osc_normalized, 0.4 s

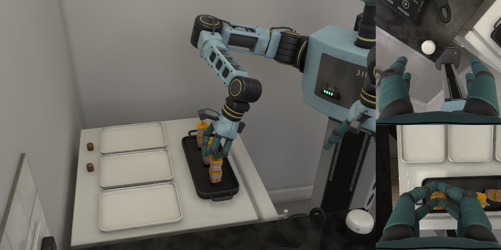R 478 -210 128, 33 -24 -91, -59 -81 0, 0, tips 19 -8 129, 19 6 128, -19 8 128, -19 -8 128. L 398 164 284, 0 0 -100, 0 -100 0, 112, tips 19 66 131, 19 -66 131, -19 -66 131, -19 66 131. Base. Camera 1164 384 837, -59 -59 -56, -70 71 -1

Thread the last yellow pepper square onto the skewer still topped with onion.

[-0.001, 0.005, 0.014, 0.000, 0.000, 0.000, 0.53, 0.000, -0.091, 0.006, 0.000, 0.101, 0.013, 0.000, 0.140, 0.022, 0.000, -0.133, 0.020, -0.001, 0.002, 0.000, 0.000, 0.000, 0.000, -1.00, 0.000, 0.000, 0.000, 0.000, 0.000, 0.000, 0.000, 0.000, 0.000, 0.000, 0.000, 0.000, 0.000, 0.000, 0.000]
